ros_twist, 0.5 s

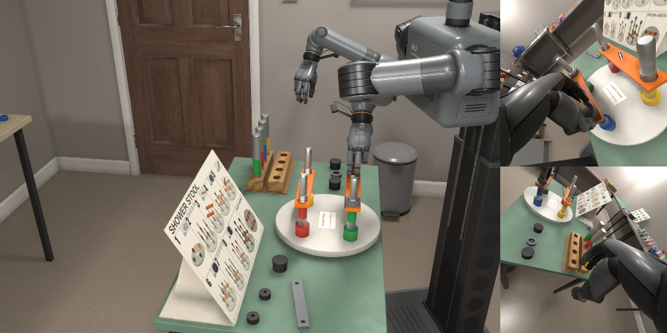R 322 -524 233, 0 0 -100, 65 76 0, 49, tips 16 14 123, 27 80 124, 6 80 125, -13 40 67. L 298 -37 174, 1 1 -100, -33 -94 -1, 34, tips 18 -18 124, 25 -68 124, 6 -70 124, -14 -43 57. Base. Camera 801 1314 916, -12 -88 -46, -99 15 -3

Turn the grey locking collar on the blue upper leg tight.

right_twist: {linear: {x: 0.000, y: 0.000, z: 0.000}, angular: {x: 0.00, y: 0.00, z: 0.00}}
right_gripper: {position: 0.050}
right_thumb: {thumb_x: 0.000, thumb_y: 0.000, thumb_z: 0.000}
right_index: {index_x: 0.000, index_y: 0.000, index_z: 0.000}
right_middle: {middle_x: 0.000, middle_y: 0.000, middle_z: 0.000}
right_ring: {ring_x: 0.000, ring_y: 0.000, ring_z: 0.000}
left_twist: {linear: {x: 0.001, y: 0.001, z: 0.000}, angular: {x: 0.00, y: -0.01, z: 1.32}}
left_gripper: {position: 0.045}
left_thumb: {thumb_x: -0.001, thumb_y: 0.012, thumb_z: 0.000}
left_index: {index_x: 0.002, index_y: -0.015, index_z: 0.000}
left_middle: {middle_x: 0.000, middle_y: -0.013, middle_z: 0.000}
left_ring: {ring_x: 0.000, ring_y: 0.001, ring_z: 0.009}
cmd_vel: {linear: {x: 0.000, y: 0.000}, angular: {z: 0.000}}
